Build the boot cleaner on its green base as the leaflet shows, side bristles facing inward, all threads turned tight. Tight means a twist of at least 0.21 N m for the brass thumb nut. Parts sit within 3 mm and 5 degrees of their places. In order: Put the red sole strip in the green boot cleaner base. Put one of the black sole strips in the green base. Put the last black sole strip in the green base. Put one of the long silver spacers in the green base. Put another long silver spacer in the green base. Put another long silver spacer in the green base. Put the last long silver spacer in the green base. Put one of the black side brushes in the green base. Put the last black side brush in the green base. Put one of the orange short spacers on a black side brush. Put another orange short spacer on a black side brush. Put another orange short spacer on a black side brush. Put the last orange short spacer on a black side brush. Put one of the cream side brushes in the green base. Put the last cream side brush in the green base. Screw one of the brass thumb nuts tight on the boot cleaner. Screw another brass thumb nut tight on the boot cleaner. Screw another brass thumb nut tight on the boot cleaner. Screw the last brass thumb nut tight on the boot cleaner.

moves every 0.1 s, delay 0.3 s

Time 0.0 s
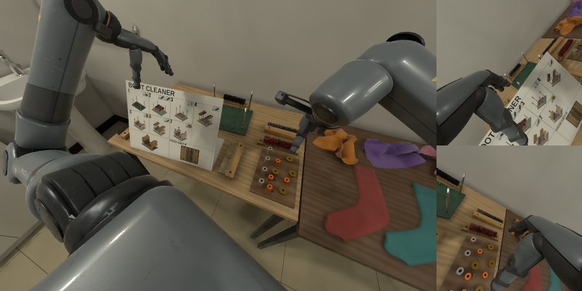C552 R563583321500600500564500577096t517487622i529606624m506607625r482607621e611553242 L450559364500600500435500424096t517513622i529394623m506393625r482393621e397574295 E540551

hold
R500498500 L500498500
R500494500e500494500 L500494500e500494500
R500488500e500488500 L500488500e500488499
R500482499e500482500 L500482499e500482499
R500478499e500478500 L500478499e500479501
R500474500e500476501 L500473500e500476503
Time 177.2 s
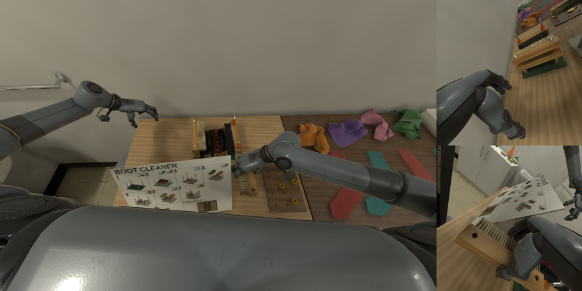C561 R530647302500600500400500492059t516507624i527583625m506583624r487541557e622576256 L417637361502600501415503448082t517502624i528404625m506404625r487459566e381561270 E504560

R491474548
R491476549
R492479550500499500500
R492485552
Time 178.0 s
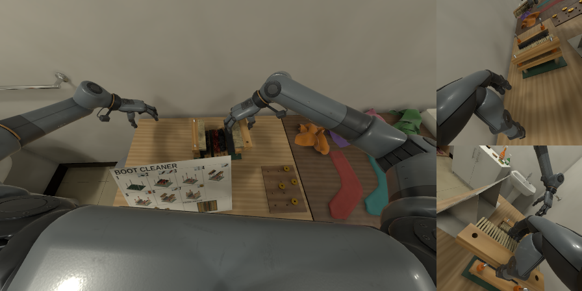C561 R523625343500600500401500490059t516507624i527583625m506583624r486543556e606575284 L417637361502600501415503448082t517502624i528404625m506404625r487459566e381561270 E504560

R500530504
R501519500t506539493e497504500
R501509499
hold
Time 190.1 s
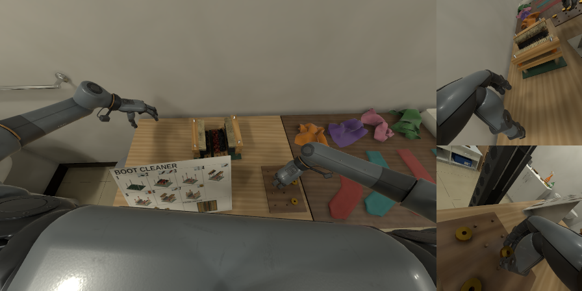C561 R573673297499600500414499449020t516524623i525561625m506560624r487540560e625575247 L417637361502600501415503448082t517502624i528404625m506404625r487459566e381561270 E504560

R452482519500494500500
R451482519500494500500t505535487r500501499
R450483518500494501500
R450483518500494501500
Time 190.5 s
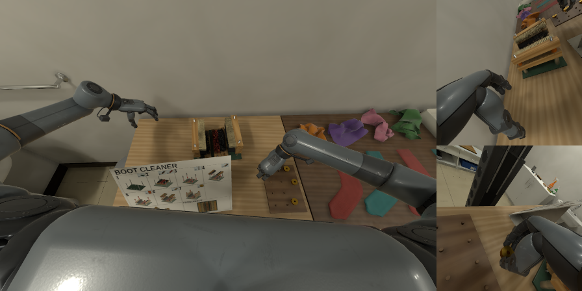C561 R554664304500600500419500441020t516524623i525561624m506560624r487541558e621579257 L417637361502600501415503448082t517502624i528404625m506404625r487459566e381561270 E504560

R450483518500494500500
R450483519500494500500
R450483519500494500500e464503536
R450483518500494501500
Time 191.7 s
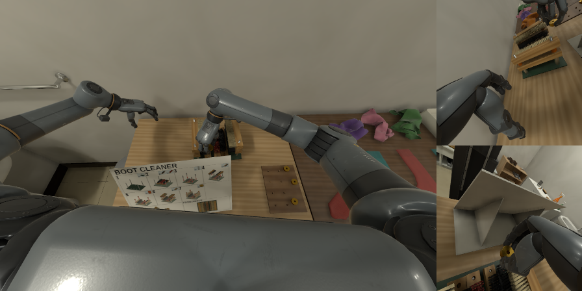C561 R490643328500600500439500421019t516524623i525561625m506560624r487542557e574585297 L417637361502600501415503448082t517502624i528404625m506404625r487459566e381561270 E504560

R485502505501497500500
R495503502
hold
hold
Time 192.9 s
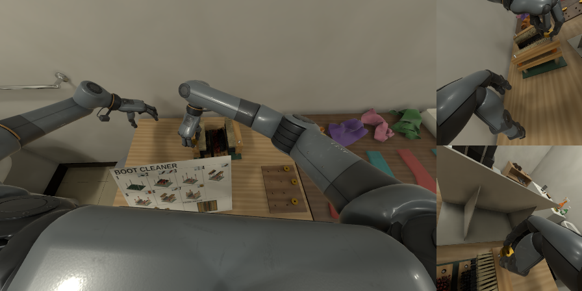C561 R475642334502600498446500416019t517524623i525561625m506559624r486543556e551580302 L417637361502600501415503448082t517502624i528404625m506404625r487459566e381561270 E504560

R500505500
R500505500
R500506500
R500506500
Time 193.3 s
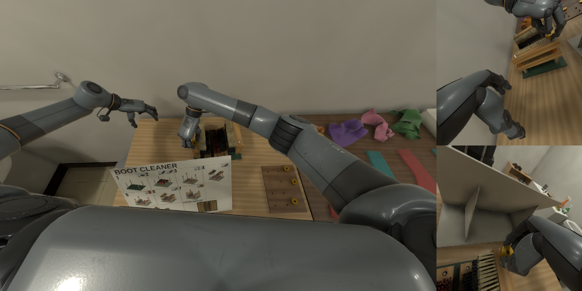C561 R475644333504600497446500416019t517524623i525561625m506559624r486543556e549580302 L417637361503600501415503448082t517502624i528404625m506404625r487459566e381561270 E504560

hold
R500500500
hold
hold
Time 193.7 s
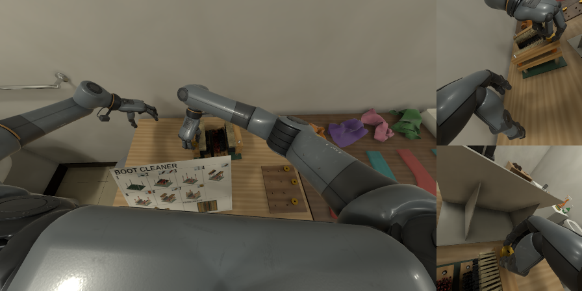C561 R475646333504600497446500416019t517524623i525561625m506559623r486543556e548581301 L417637361502600501415503448082t517502624i528404625m506404625r487459566e381561270 E504560

hold
Rt503534487m500486494
hold
Rt503531490i499482493m500487495
R501500500t501515496i499492497m500494497
R501499500t501500500i500501500m500500499
Rt500499500m500501499
Rt500498500i500501500m500501500
R500501498501500501500t500498500i500502500m500501500
R499502496503500503500t500497500i500503500m500503500
R502502491503501503500t500494500i501510500m500511500r500498504
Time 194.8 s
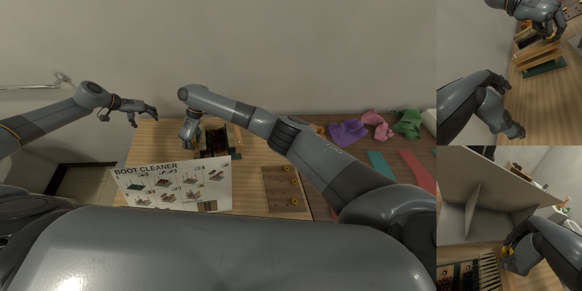C561 R475646333504600497446500416023t517522623i525563625m506561624r486543556e548581301 L417637361503600501415503448082t517502624i528404625m506404625r487459566e381561270 E504560

R505501485502502502500t500496500i501508500r500497506
R503501480500502501500r500498507
R495500479500502500500t500502500r500499506
R484500484500503500500t500504500r500500505
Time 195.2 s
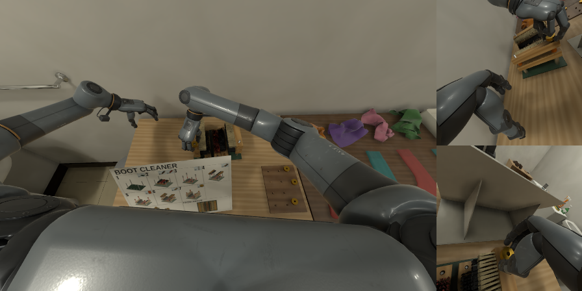C561 R475646332501600500445501416032t517517624i525567625m506565624r486543557e552583301 L417637361503600501415503448082t517502624i528404625m506404625r487459566e381561270 E504560

R475500492499503500500t499506500
R476500506500502501500t497506500
R481500520500502501500t494505500
R494501527500502500500t492499500
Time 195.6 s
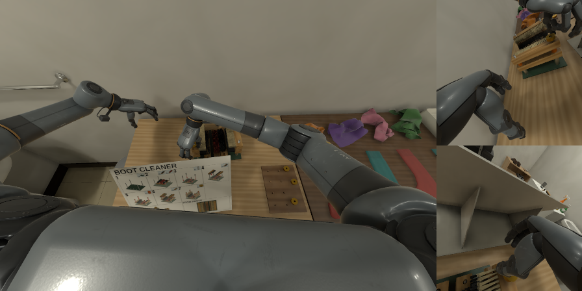C561 R473647324500600501442501418042t519514624i526573625m506573624r487540565e556586299 L417637361502600501415502448082t517502624i528404625m506404625r487459566e380561270 E504560

R509501526500502500500t494495500
R519501517500503500500t496492500
R524500506500503500500t499491500
R522500495500503500500 L503498499
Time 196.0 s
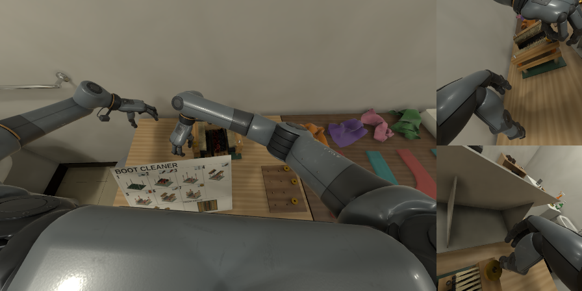C561 R466646329500600500439500421031t517526623i526573625m506573624r487540566e548584300 L417637362503600501415503448082t517502624i528404625m506404625r487459566e382561271 E504560

R516500486500503500500t504496501
R504500480500503500500t505499501e520506496
R493500479500503500500 L499500499
R483500486500502500500t503503500 L498501500
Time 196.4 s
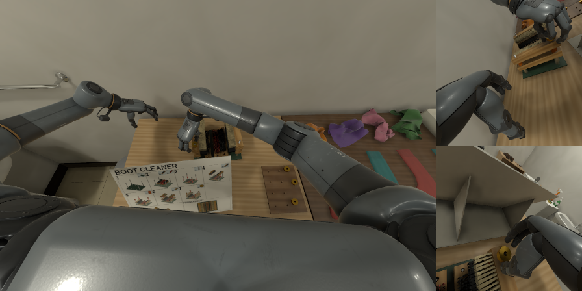C561 R474647332500600500436500423040t512516623i526573625m506573624r487540566e554585299 L417637361503600501415503448082t517502624i528404625m506404625r487459566e381561270 E504560

R476500493500502500500t502506500
R476500506500503500500t499508500 L499500500
R480500520t495508499
R494501527500502500500 L498501501
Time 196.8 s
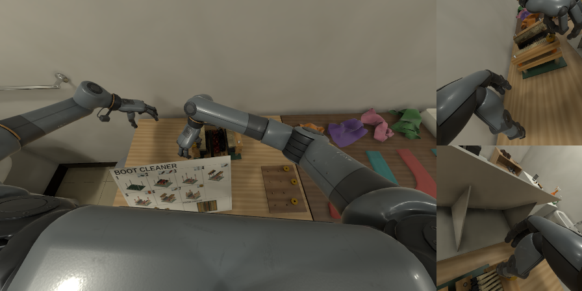C561 R472647324500600500433500426045t519511624i526573625m506573624r487540566e559588298 L417637361502600501415502448082t517502624i528404625m506404625r487459566e381561270 E504560

R509502526500502500500t492496500
R520502517500503500500t494493501 L502501502
R526501507500503500500t496490501
R524500495500503500500t500490501 L504498500
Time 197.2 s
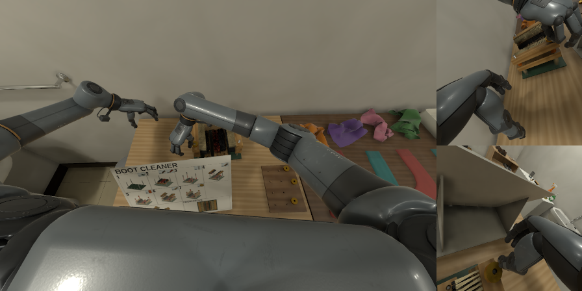C561 R465647330500600500430500429030t520526623i526573625m506573624r487540566e551585300 L417637362503600501415503448082t517502624i528404625m506404625r487459566e381561271 E504560

R517500485500503500500t504493501
R505500480500503500500t505497501
R492500481500503500500t504500500 L498500498
R482500487500502500500t503502500
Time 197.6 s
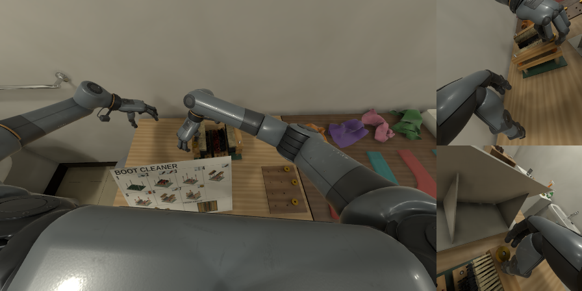C561 R473647332500600500427500432039t511517623i526573625m506573624r487540566e557586298 L417638361503600501415503448082t517502624i528404625m506404625r487459566e381561270 E504560

R476501494500502500500t502504500
R477500506500503500500t499507500
R482500520t495508499
R494501527501502501500t494503499 L498501501
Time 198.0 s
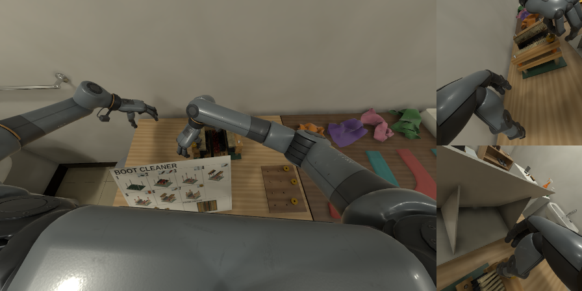C561 R471647325500600500424500435045t519511624i526573625m506573624r487540566e561589297 L417637361502600501415503448082t517502624i528404625m506404625r487459566e381561270 E504560

R509502527500502500500t492497500
R521502518500502500500t494494501e512496504 L502501502
R527501508500503500500t496491501
R524501495500503500500t499490501 L504498500
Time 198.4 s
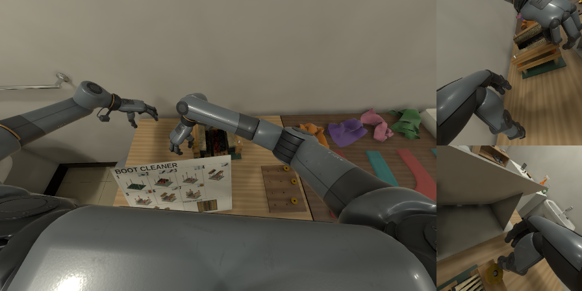C561 R465647330500600501421500438031t520525623i526573625m506573624r487540566e553588299 L417637362503600501415503448082t517502624i528404625m506404625r487459566e381561271 E504560

R517500484500503500500t503493501
R504500480500503500500t504496500
R492500481500503500500t503499500 L498500498
R482501487500502500500t503501500
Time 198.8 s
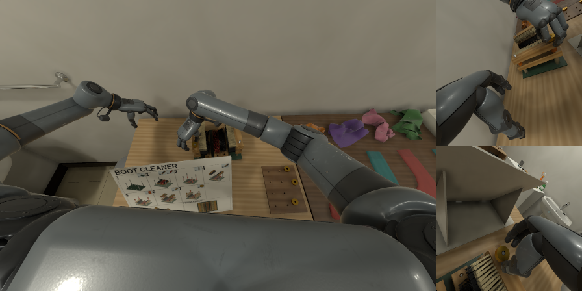C561 R472647333500600500419500441038t511518623i526573625m506573624r487540566e560587298 L417637361502600501415503448082t517502624i528404625m506404625r487459566e381561270 E504560

R476500495500502500500t502504500
R477500507500503500500t500507500
R482500520t495509500
R495500527500502501500t494505500 L498502501
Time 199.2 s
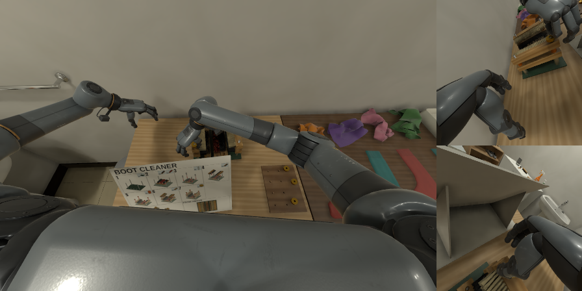C561 R471647326500600500417500445046t518510624i526573625m506573624r487540566e563590296 L417637361502600501415503448082t517502624i528404625m506404625r487459566e381561270 E504560

R510502527500502500500t492499500
R522502518500502500500t494495500 L501501503
R527502507500503500500t495491500
R524501494500503500500t498490501 L504498499
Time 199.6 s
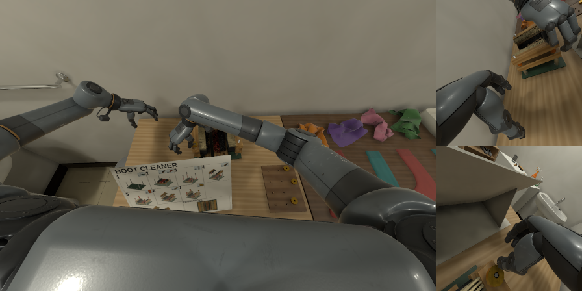C561 R464647331500600500414500448032t520524623i526573625m506573624r487540566e556588298 L417637362503600501415503448082t517502624i528404625m506404625r487459566e381561271 E504560

R517500485500503500500t502492501 L503498498
R510499490500503500500t504496501
R506499505500503500500t504500500 L498500499
R505500511t503504500
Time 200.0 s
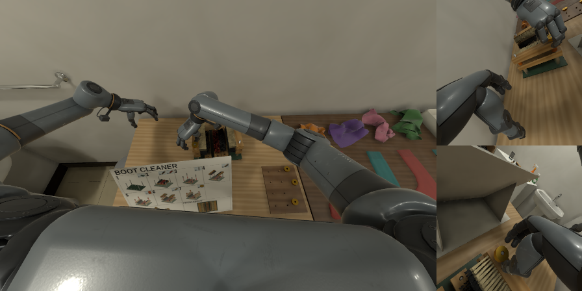C561 R472647333500600500412500452037t511519623i526573625m506573624r487540566e562589296 L417637361503600501415503448082t517502624i528404625m506404625r487459566e381561270 E504560

Rt502505500
hold
hold
R500499499
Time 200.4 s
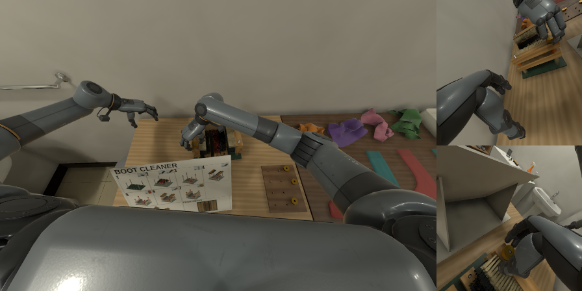C561 R475647333500600500411500455040t516516624i526573625m506573624r487540566e566590296 L417637361503600501415503448082t517502624i528404625m506404625r487459566e381561270 E504560

hold
hold
R499500501
hold
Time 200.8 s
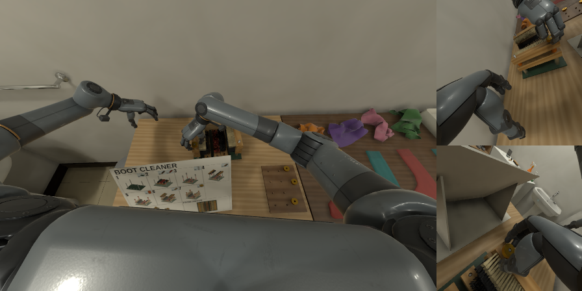C561 R476647334500600500411500455036t517520624i526573625m506573624r487540566e566590296 L417637361502600501415503448082t517502624i528404625m506404625r487459566e381561270 E504560

hold
R495500498
R491501495
R493501489
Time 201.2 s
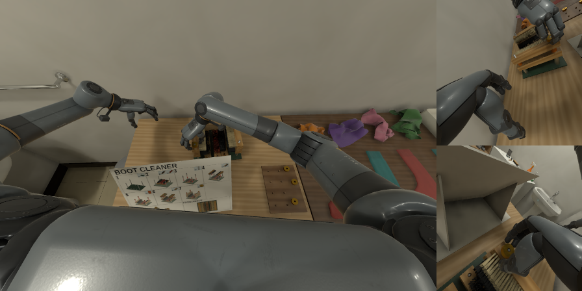C561 R475647334500600500411500455036t517520624i526573625m506573624r487540566e566590296 L417637361502600501415503448082t517502624i528404625m506404625r487459566e381561270 E504560

R496500483
R491500481t501505500
R483500483e494501500
R476500493t501510499
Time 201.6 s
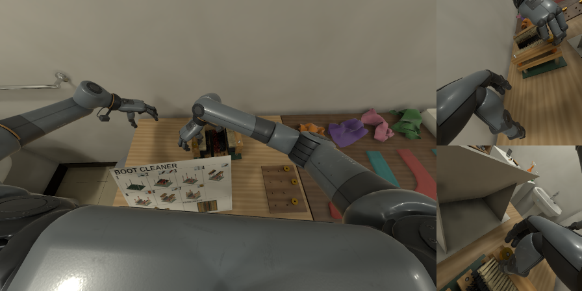C561 R473647332500600500411500455040t516516624i526573625m506573624r487540566e565590295 L417637361502600501415503448082t517502624i528404625m506404625r487459566e381561270 E504560

R475499506t499512499
R482500518t496511498
R496501525t496505499
R510500521t499498500
